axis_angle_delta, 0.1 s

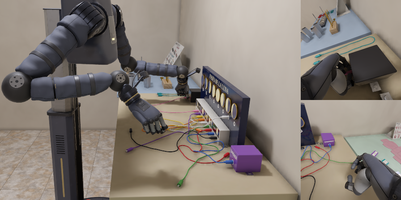R 332 -331 139, 22 26 -94, 77 -64 0, 10, tips 17 29 107, 18 65 107, 7 43 74, -10 40 66, -21 39 59. L 486 513 13, 32 -1 -95, 28 -96 10, 0, tips 13 -36 104, 18 -57 110, 6 -45 63, -10 -43 56, -22 -42 51. Base. Camera 374 -1307 558, -6 95 -30, 100 7 2

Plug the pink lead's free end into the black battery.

right position: 0.2 0.1 -0.1; rotation: -0.38 0.92 -0.07 0.2; gripper: 1.0; thumb: -0.1 0.0 0.0; index: 0.0 0.0 0.0; middle: 0.0 0.0 0.0; ring: 0.0 0.0 0.0; little: 0.0 0.0 -0.1
left position: 0.4 0.0 0.0; rotation: -0.17 -0.20 -0.96 1.8; thumb: 0.8 -2.2 -1.4; index: 0.6 2.5 -2.0; middle: 0.0 0.0 0.0; ring: 0.0 0.0 0.0; little: 0.0 0.0 0.0
base: 0.0 0.0 0.0
